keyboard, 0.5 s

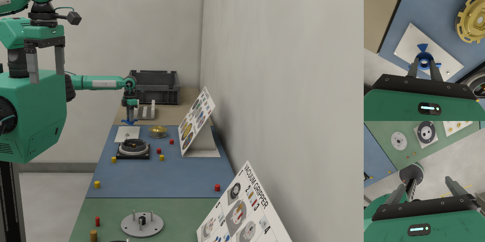R -334 194 942, 0 100 0, -21 0 -98, 110. L -274 657 2026, 0 100 -1, 50 0 -87, 30. Base. Camera 743, 1 31 95, 100 -3 0

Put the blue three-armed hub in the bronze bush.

R> s1 L> d21 r6 s108 q6 x30
